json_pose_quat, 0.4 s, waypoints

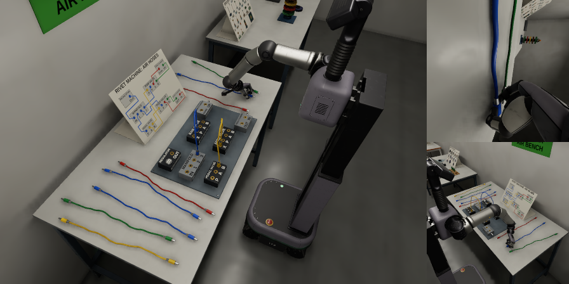R 414 -243 2, -69 -1 -73, 1 -100 0, 2, tips 15 28 90, 15 48 91, 6 37 53, -8 34 48. Base. Camera 117 1070 1118, 24 -61 -76, -91 -41 4
{"arm": {"position": [0.414, -0.243, 0.002], "rotation": [0.002, 0.929, 0.004, -0.370], "gripper": 0.002, "thumb": [0.015, 0.028, 0.090], "index": [0.015, 0.048, 0.091], "middle": [0.006, 0.037, 0.053], "ring": [-0.008, 0.034, 0.048]}, "base": [0.000, 0.000, 0.000]}

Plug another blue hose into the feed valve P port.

{"arm": {"position": [0.414, -0.243, 0.018], "rotation": [0.002, 0.929, 0.005, -0.369], "gripper": 0.000, "thumb": [0.016, 0.039, 0.084], "index": [0.018, 0.035, 0.084], "middle": [0.006, 0.038, 0.053], "ring": [-0.008, 0.035, 0.047]}, "base": [0.000, 0.000, -0.001]}
